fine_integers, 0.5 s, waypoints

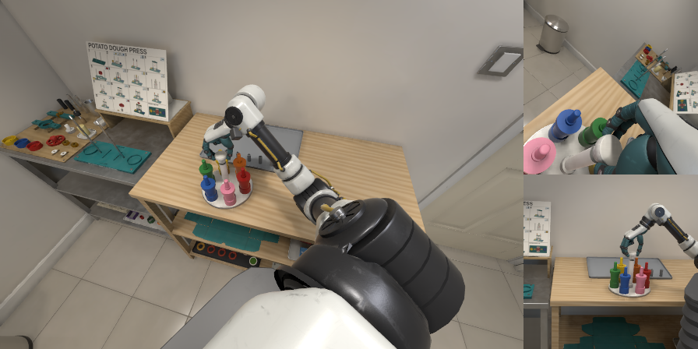R 482 -288 179, 0 0 -100, 77 64 0, 33, tips 15 22 124, 24 69 125, 7 70 125, -10 43 56, -22 42 51. Base. Head -44 50. Camera 52 -59 648, 45 -45 -77, -70 -72 1
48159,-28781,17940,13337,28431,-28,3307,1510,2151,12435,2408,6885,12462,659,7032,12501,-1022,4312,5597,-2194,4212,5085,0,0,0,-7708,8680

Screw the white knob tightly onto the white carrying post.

48073,-28702,17541,13342,28429,-13,1908,1601,3509,12174,2318,6311,12326,641,6366,12302,-1061,4252,5570,-2117,4105,5190,35,24,3,-7700,8675
